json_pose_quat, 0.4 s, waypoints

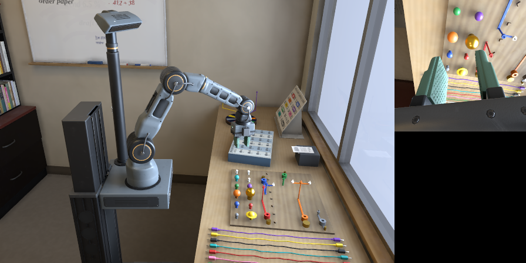R 507 112 259, 0 0 -100, 97 25 0, 38. Base. Camera 279 -1201 896, 2 92 -40, 100 -1 1
{"arm": {"position": [0.507, 0.112, 0.259], "rotation": [0.001, 0.612, 0.791, 0.000], "gripper": 0.038}, "base": [0.000, 0.000, 0.000]}

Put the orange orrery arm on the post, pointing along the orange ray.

{"base": [0.017, 0.000, -0.022]}
